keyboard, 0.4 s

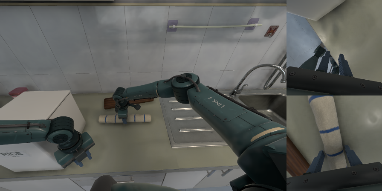R -111 523 451, -1 98 18, 3 18 -98, 58. L -241 484 189, 0 100 -1, 66 0 75, 26. Base. Camera 556, 0 61 79, 100 0 0

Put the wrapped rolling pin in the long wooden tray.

R> f8 w2
